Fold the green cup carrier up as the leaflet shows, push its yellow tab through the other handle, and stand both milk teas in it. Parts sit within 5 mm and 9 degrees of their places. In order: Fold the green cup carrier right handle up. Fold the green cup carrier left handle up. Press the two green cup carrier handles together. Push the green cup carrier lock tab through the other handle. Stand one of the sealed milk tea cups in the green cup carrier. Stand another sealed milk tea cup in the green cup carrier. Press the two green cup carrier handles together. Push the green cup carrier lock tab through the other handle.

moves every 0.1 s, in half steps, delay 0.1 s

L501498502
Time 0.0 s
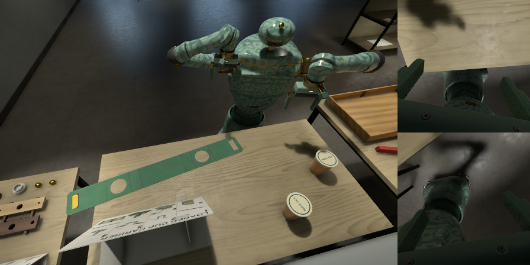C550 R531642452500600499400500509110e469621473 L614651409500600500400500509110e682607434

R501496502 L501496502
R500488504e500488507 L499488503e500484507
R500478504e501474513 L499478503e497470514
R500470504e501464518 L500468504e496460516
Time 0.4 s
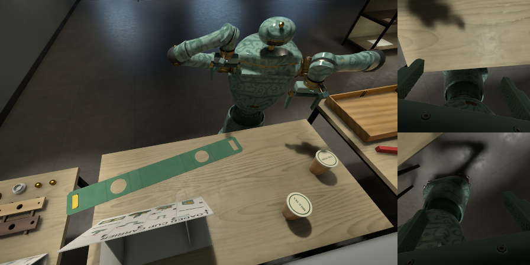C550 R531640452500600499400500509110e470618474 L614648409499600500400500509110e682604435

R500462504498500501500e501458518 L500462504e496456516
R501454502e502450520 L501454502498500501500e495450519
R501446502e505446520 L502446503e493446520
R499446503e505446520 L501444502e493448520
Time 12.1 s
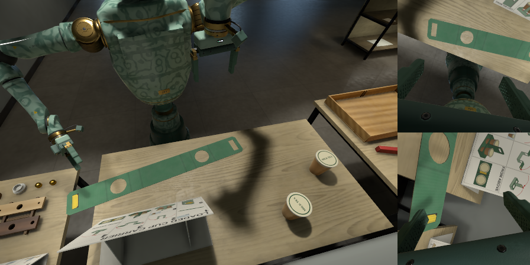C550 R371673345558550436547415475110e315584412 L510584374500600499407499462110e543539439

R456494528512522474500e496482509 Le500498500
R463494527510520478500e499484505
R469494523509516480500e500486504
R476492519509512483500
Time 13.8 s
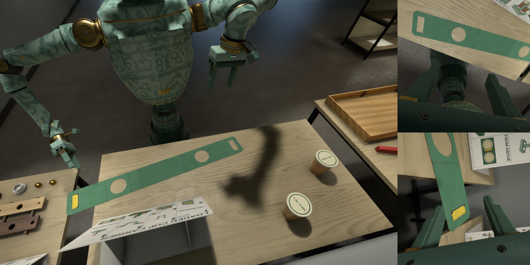C550 R363689346558543431517411458057e321599405 L518603381478597490413476457066e565557453

R513590467 L533584536491490531500
R514584468 L535584535492490533500
R509554480 L537582534492490533500
L536582537493492532500
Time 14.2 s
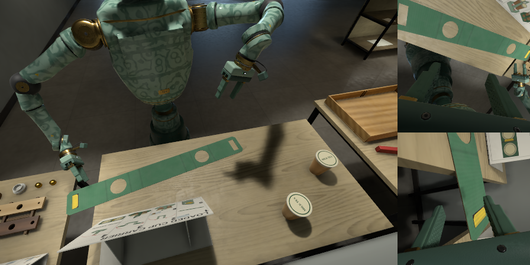C550 R365707340558543431516411458057e330615401 L525620388457589482425454453066e575573468

L534580538493492532500
L536580537493492532500
L537582534493492532500
L537582534493492532500
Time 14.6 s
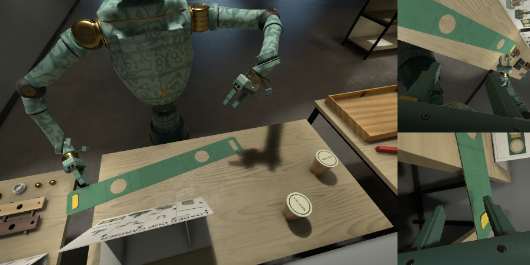C550 R365708340557543430517411458057e330615401 L533638395440576475440436452066e577585481

L537580534494492534500
L537576534496494533500
L532566530495496526500e494548513
L526554524496498521500e487566517
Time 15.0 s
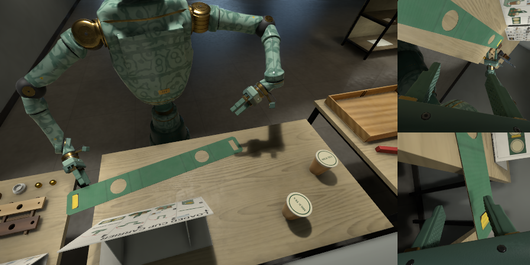C550 R365708340557543430517411458057e330615401 L541654402425559469459422452066e576595486

L522548522498498520500e479584520
L526554524499496522500e469598518
L533566527497494523500e458610511
L537578527498490520500e450606502
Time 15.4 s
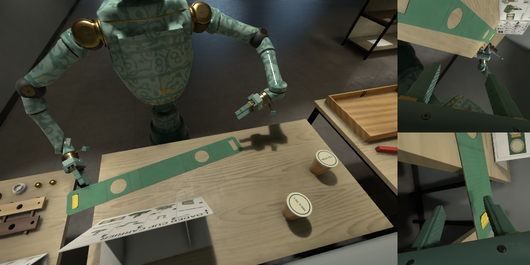C550 R365708340557543430517411458057e330615401 L546665406418545466473416453066e570614489

L537588522500486512500e450588495
L531594509503480501500e452574487
L524600490507476491500e450566483
L515582482506478490500e460550484
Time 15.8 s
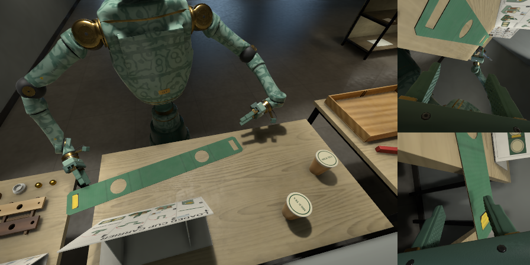C550 R365708340557543430517411458057e330615401 L553684410419540457485414451066e560631487

L506542487504488491500e480524493
L503510493501496495500e496504500
hold
hold
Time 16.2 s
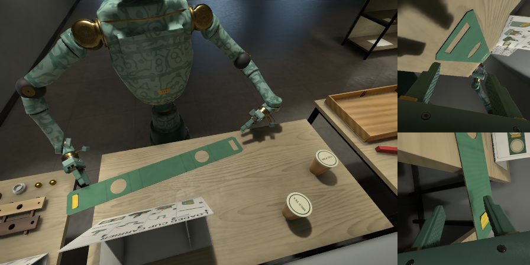C550 R365708340557543430517411458057e330615401 L555692408424544452485416447066e557634486

R519500484
R539502467501498502500
R546502452
R538498447
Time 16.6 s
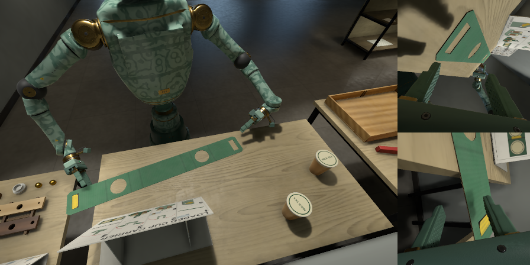C550 R370708335557544431518411458057e333617398 L555692408425544452485416447066e558634486

R527484456
R516468472
R506454490
R500448500
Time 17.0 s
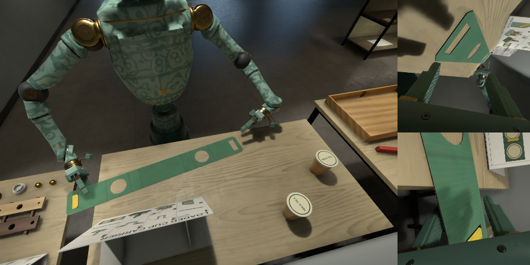C550 R375704327557544431518411458057e332613396 L555692408425544452485416447066e558634486

R499462503
hold
hold
R500500500500500500460
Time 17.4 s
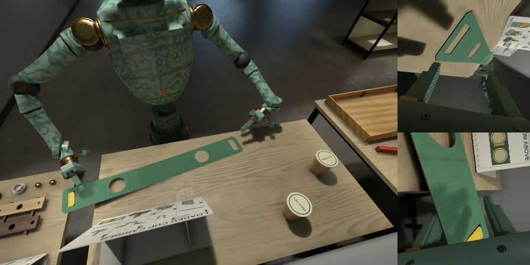C550 R375698327557544431518411458057e330609397 L555692408425544452485416447066e558634486

R501500502500500500460
R501498502500500500460
R500498500500500500477
hold
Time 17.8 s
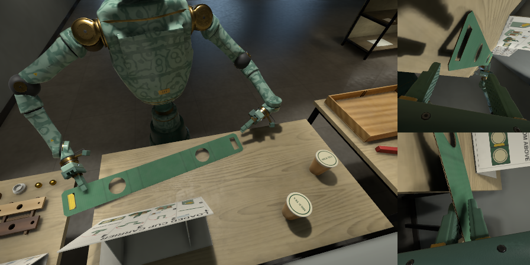C550 R375698328557544431518411458002e330609397 L555692408425544452485416447066e558634486

hold
hold
hold
L475504494500498500500
L452508487
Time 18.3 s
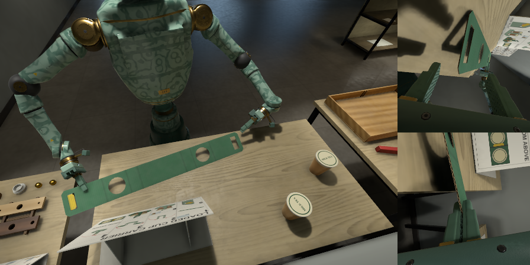C550 R375698327557544431518411458001e330609397 L555692408425544451485416447066e557634487

L439508476
L444504468
L461488465
L482470469
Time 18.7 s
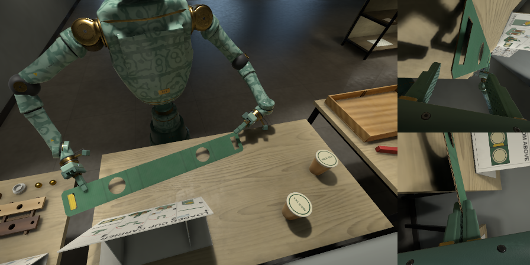C550 R375698327557544431518411458001e330609397 L543693402425544451485417447066e555637488

L499456470
L506454475
L507466484
hold
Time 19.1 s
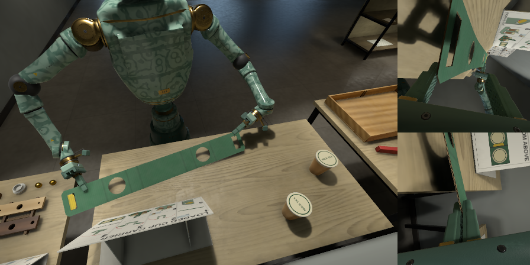C550 R375698327557544431518411458001e330609397 L542685396425545451485416447066e557634486

hold
L501500502498498501460
L499500503500498500460
L498500501500500500460
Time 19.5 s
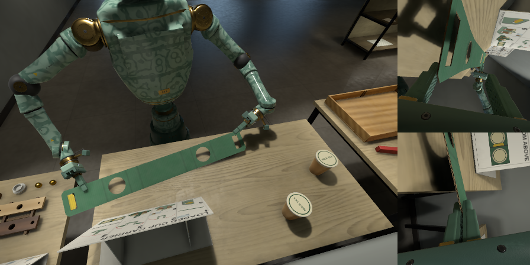C550 R375698327557544431518411458001e330609397 L543684396425544450486416447052e557635487

L500500500500500500464
hold
hold
hold
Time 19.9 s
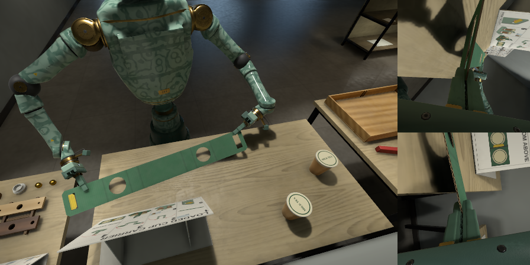C550 R376698328557544431518411458001e330609397 L542684396425544450486416447001e557635487

hold
R500486496485496506500 L498488501492502491500
R504470491472490512500 L494478501485506483500
R505462492467490515500 L490472503482506478500
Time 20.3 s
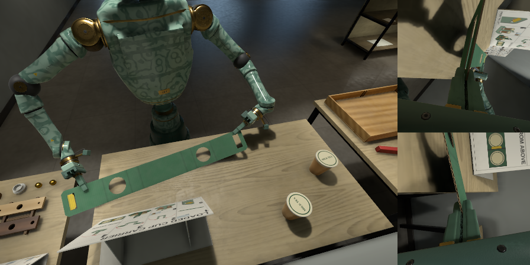C550 R376695327558540429523408467001e329609397 L542682396427545449481414452001e557634489

R508462498467490515500 L488472507482506478500
R510464501467492515500 L484470508480504479500
R510464506466494513500 L480472510482504481500
R512464512464494514500 L477474512482504481500
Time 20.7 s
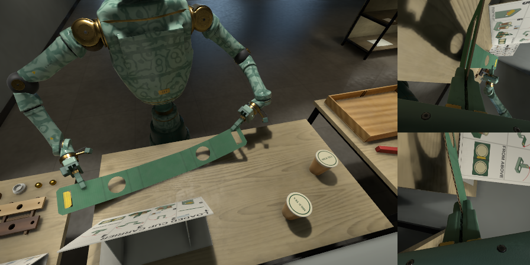C550 R378688327559528424534406491001e328608399 L539676398433549444466413464001e558632497

R512464516465496516500 L475474513483506480500
R517460520469496518500 L468466510487506478500
R521456520470496520500 L464458505491506477500
R527452521472498524500 L459450501495506475500
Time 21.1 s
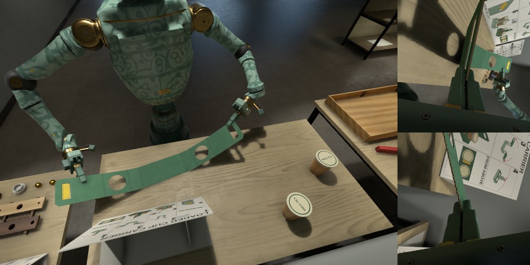C550 R381679331558519421547412513001e325606401 L533670399441554440451417473001e560628504

R532448523474498527500 L454444497500506472500
R538446524478498529500 L448440491506506471500
R541446522481498530500 L444438484509504472500
R546446519483498531500 L441438479511504472500
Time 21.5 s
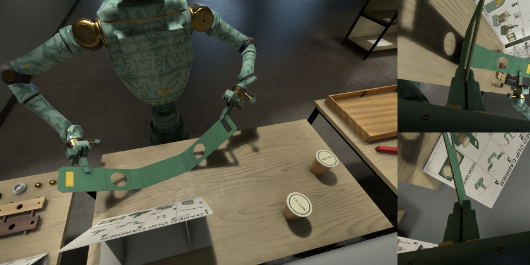C550 R388669335554518418564427526001e322600403 L523657397453567443434430472001e565622500

R552450520486498532500 L438440474513504471500
R556454523486498532500 L436444471515502470500
R557458524485498533500 L432448468514502468500
R559462525485498533500 L429452468512502469500
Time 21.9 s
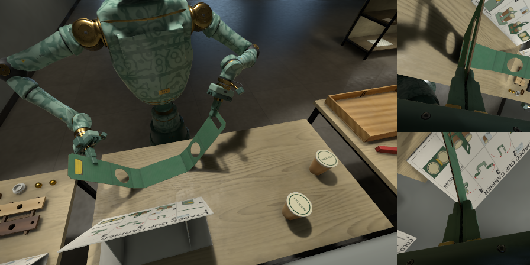C550 R399659340550521416578447533001e321597403 L509646392469581450421449466001e565623477

R561468524486498534500e515512479 L426458465512502469500e460484347
R565472527487498533500 L423464465512502469500
R565476527487498533500 L422470463512502469500
R566484528487498533500 L420476464512502469500
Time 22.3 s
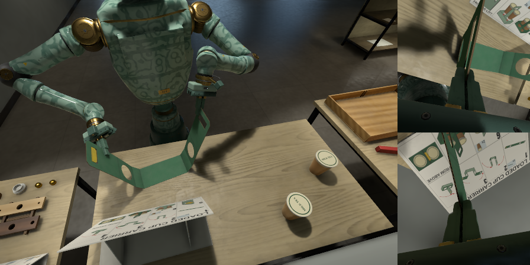C550 R412652346544524413588471537001e326602398 L493638385489590458411472463001e555616445

R568488527486496534500 L417482463514502468500
R569494529487496533500 L416488461512500469500e402426386
R569498529488498531500 L416492461511500472500e395436407
R566502528492498519500 L426498465506500483500e406464437
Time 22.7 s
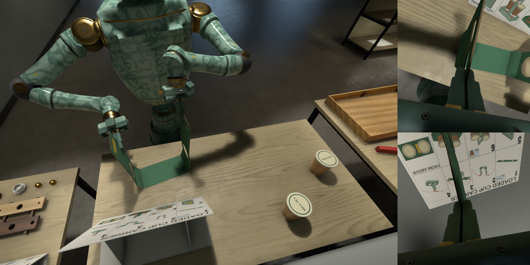C550 R425651351538525411592497538001e336614392 L476635377510594468408497461001e536601421

R566504528 L434502472e426490462
R563508528 L441508475498500504500e441512479
R561514529 L443516476e442522485
R558522526 L445522475e442526488
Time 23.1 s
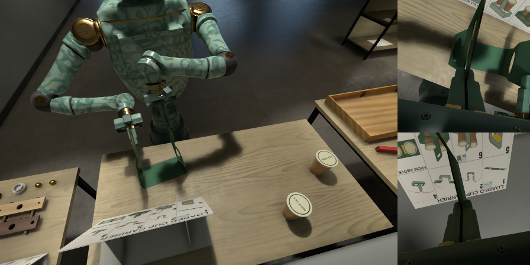C550 R439652357537525411592500538001e349625389 L463637372513594468408499461001e522601415

R553530527 L448528475e444528492
R540542520 L459540482e455534499
R525552515 L475552489e469540507
R507562508 L495562496e487544513
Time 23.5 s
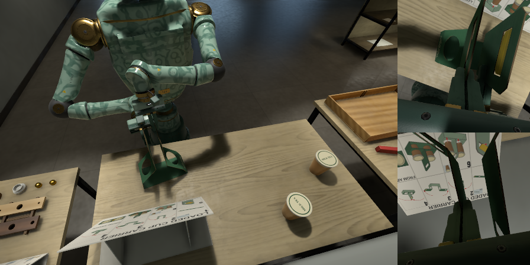C550 R447660360537524410592500538001e358633390 L453645368512594468408498461001e513607415

R491564501 L511566503502500499500e500544516
R474558492 L527558510
R460548487501498502500 L540548516
R450538483 L550538521
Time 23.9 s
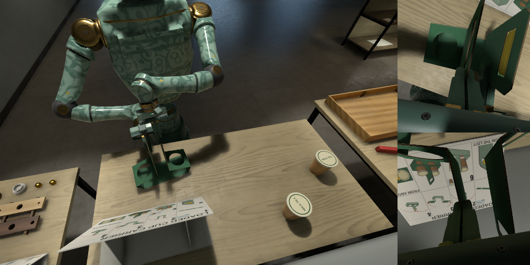C550 R444672359538524411592500539001e356634392 L457656370512594468408499462001e516615419

R448528482 L551528523
R462516488 L535516516
hold
L505502501
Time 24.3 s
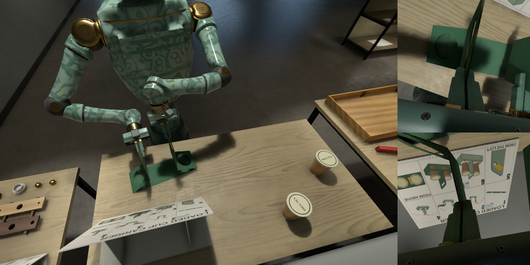C550 R437676356538524411592500539001e351631392 L464660373512594468408499462001e523618422

R498502501
hold
hold
hold
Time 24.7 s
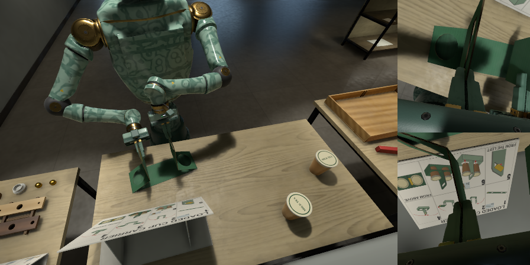C550 R437676356538525411592500539001e352631392 L464660373512594468408499461001e523618422

hold
L500502500
R501500502
L501502502
R501500502 L501502502
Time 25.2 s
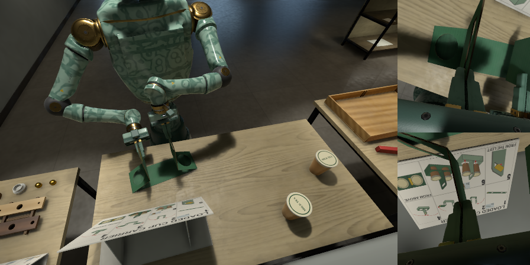C550 R437676356538525411592500539001e352631392 L464661373512594468408499461001e523618422

hold
hold
hold
R519500508e515504494 L484498493
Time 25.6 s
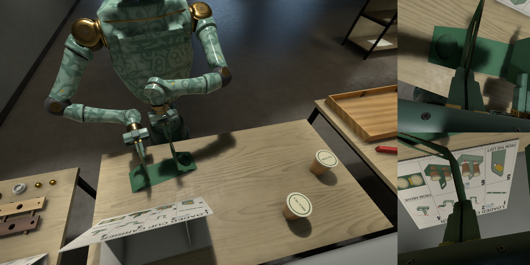C550 R437676356538525411592500539001e352631392 L464661373512594468408499461001e523618423

R535500516 L469496488
R545500520 L463492485
R545502520 L468488489499500498500
R546502519502498499500 L480474493
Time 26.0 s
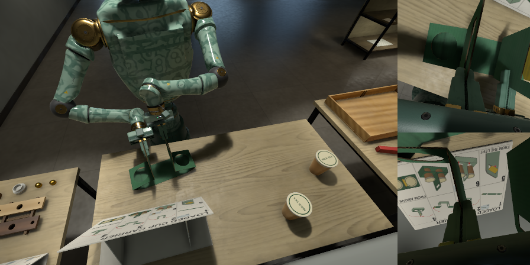C550 R444676359537525411592501539001e359635393 L459660370513594469408500461001e516616420

R544502518 L492458498
R528502511 L499450498
L497452499500500500540
R500500500503498501500 L495468499500498500540
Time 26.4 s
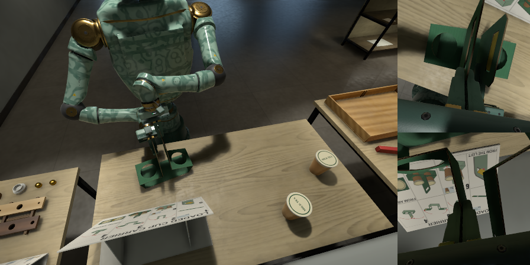C550 R451677362538525411592500539001e364639394 L457652370513594469408500461001e516610417

L491488496498500501540
L488498496498500501540
L485500495498500501540e483506499
L481500492500500500540e477506497
